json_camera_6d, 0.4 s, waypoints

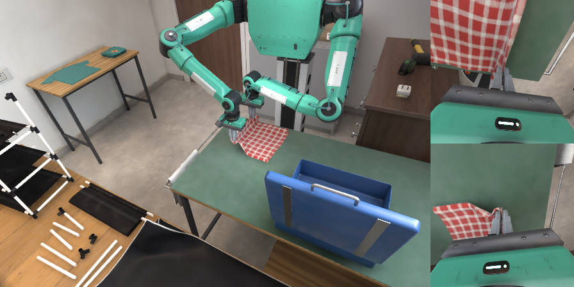R 86 -26 1243, 8 74 66, -86 -28 43, 4. L 192 -143 1360, 9 74 66, -86 -27 43, 4. Base. Camera 1610, -11 -75 -65
{"right": {"position": [0.086, -0.026, 1.243], "rotation": [-0.505, 0.607, -0.614, -0.859, -0.284, 0.426], "gripper": 0.004}, "left": {"position": [0.192, -0.143, 1.360], "rotation": [-0.499, 0.610, -0.615, -0.862, -0.275, 0.427], "gripper": 0.004}, "base": [0.000, 0.000, 0.000]}

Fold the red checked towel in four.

{"right": {"position": [0.107, -0.035, 1.218], "rotation": [-0.506, 0.604, -0.616, -0.862, -0.324, 0.390], "gripper": 0.000}, "left": {"position": [0.212, -0.151, 1.334], "rotation": [-0.499, 0.611, -0.614, -0.865, -0.311, 0.394], "gripper": 0.005}, "base": [0.000, 0.000, 0.001]}
